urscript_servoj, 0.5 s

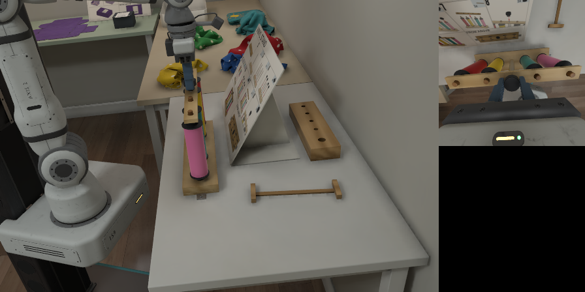R joints -36 -8 111 0 77 -165, 345 205 233, 0 0 -100, 35 -94 0, 32. Torso joints 331. Camera 734 -673 623, -30 80 -53, 95 29 -9
servoj([-0.6232, -0.1382, 1.9358, 0.0021, 1.3450, -2.8711])
rq_move(180)
set_torso([0.331])

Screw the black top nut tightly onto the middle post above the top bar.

servoj([-0.6232, -0.1420, 1.9049, 0.0024, 1.3758, -2.8712])
rq_move(194)
